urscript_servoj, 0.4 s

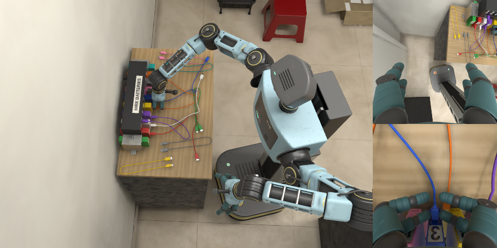R joints 57 61 -77 87 73 -71 -47, 488 -363 818, 5 -1 -100, 27 96 0, 13, tips 19 -15 109, 19 14 109, -19 15 109, -19 -15 109. L joints 24 140 0 140 -35 53 -71, 344 227 1154, 29 -21 -93, -21 -97 15, 112, tips 19 66 131, 19 -66 131, -19 -66 131, -19 66 131. Torso joints 729. Base. Camera 522 477 2435, -8 -39 -92, -97 22 -1
servoj([0.9883, 1.0648, -1.3431, 1.5136, 1.2698, -1.2328, -0.8276]) # right
rq_move(226) # right
set_thumb([0.019, -0.015, 0.109]) # right
set_index([0.019, 0.014, 0.109]) # right
set_middle([-0.019, 0.015, 0.109]) # right
set_ring([-0.019, -0.015, 0.109]) # right
servoj([0.4124, 2.4447, 0.0063, 2.4357, -0.6149, 0.9272, -1.2421]) # left
rq_move(0) # left
set_thumb([0.019, 0.066, 0.131]) # left
set_index([0.019, -0.066, 0.131]) # left
set_middle([-0.019, -0.066, 0.131]) # left
set_ring([-0.019, 0.066, 0.131]) # left
set_torso([0.729])
set_base([0.000, 0.000, 0.0000])

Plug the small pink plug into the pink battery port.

servoj([1.0554, 1.1881, -1.2803, 1.6903, 1.3308, -1.3731, -0.7895]) # right
rq_move(221) # right
set_index([0.019, 0.015, 0.109]) # right
set_ring([-0.019, -0.016, 0.109]) # right
set_base([0.000, 0.000, 0.0003])
